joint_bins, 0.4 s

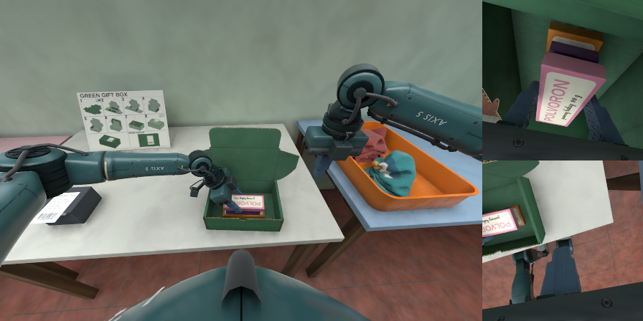R joints 89 50 -74 115 -84 104 -113, 404 -198 248, 0 1 -100, -3 -100 -1, 0. L joints 80 31 -103 97 -85 46 -32, 442 10 62, -1 -51 -86, 100 -3 0, 55. Torso joints 386. Base. Head 0 41. Camera 114 0 542, 75 0 -66, 0 -100 0

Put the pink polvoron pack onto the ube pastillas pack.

128 128 128 128 128 128 128 0 125 127 127 125 127 126 126 173 128 128 128 128 128 128
